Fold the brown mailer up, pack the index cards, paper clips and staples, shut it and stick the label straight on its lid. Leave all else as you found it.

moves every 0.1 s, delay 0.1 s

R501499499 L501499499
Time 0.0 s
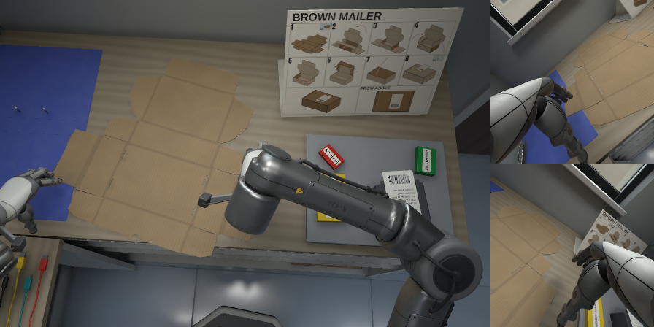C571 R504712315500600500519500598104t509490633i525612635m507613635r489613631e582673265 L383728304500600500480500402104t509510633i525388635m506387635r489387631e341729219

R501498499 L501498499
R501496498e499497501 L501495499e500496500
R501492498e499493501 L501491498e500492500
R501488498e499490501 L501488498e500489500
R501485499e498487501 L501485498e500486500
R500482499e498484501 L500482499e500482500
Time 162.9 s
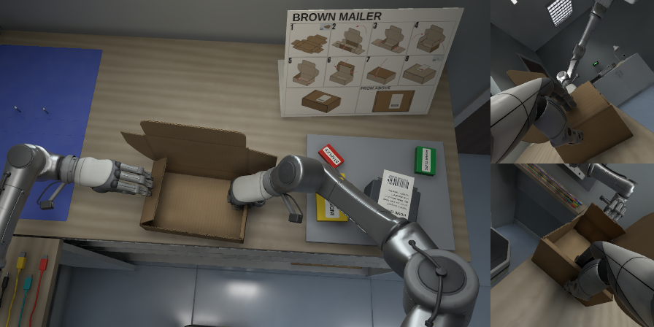C571 R501749309500600499400500501003t517541634i524561635m507559635r489557630e574661252 L436732314566575492425566508049t513482634i525418635m507416635r488416631e367699239

Rt503540479 L501499499
Rt503540479 L506502501500501501500
Rt503540479 L512505504501502503500i500497500
Rt503540479 L516506504501502508500
Rt503540479 L517505501502501513500
Rt503540479 L515504498503501517500e499492508
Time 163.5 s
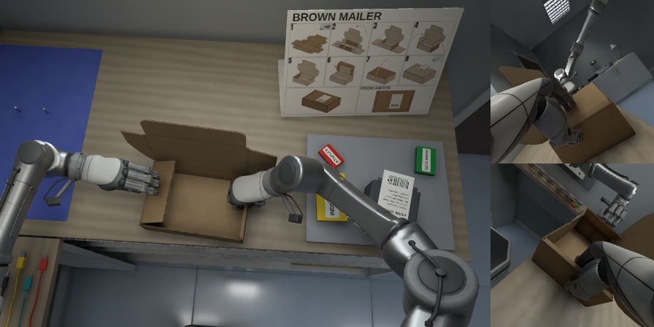C571 R501748309500600499400500501003t517540634i524561635m507559635r489557630e574662252 L439734315563577491424564510050t513482634i525416635m507417635r488416631e370698242

Rt503540479 L512502497503500518500i500501500e496491508
Rt503540479 L509502498503500518500
Rt503540479 L508502498503500517500m500498501
Rt502540479 L506505498503500517500
Rt502540479 L505507498503500517500
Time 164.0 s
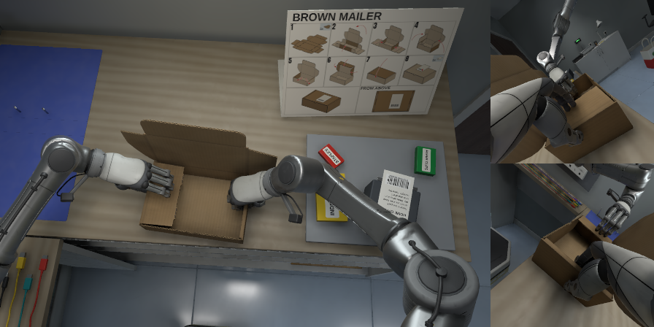C571 R501748309500600499400500501003t517541634i524561635m507559635r489557630e574662252 L445737315534594495407534513051t513483634i525416635m507417635r488416631e369694245

Rt502540479 L504510498502500518500
Rt502540479 L503512498502500518500
Rt502540479 L502508498502500512500
Rt502540479 L500503498t500498499
Rt502540479
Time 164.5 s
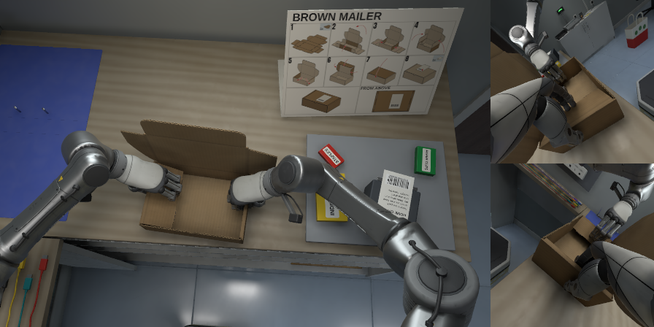C571 R501748309499600499400499501003t517541634i524561635m507559635r489557630e574662252 L446742315505600499401505514051t513483634i525416635m507415635r488416631e371691249

Rt502540479
Rt502540479 Lm500501500
Rt501536482i497479490m499490495r500494497 Lt500499500
Rt500517494i499490496m499496498r500497499
Rt500500499i499500500m500501500r500501500 Lm500502500
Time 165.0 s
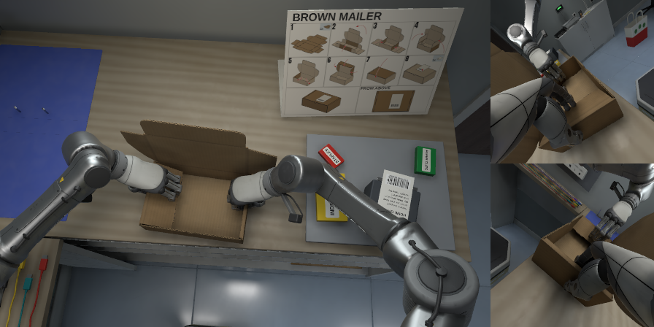C571 R501748309499600500400499501003t517540634i526561635m507559635r489557630e574662252 L445742315504600499401505514051t513482634i525416635m507415635r488416631e371691249

Rt500500499i497501500
Ri499501500r500501500 Lm499502500
Rt500501500m500501500r500501500 Lm499503500
Rt500499500i499501500m500502500r500502500 Lt500499501
Rt499495500i499505500m500506500r500507500 L499500500m500503500
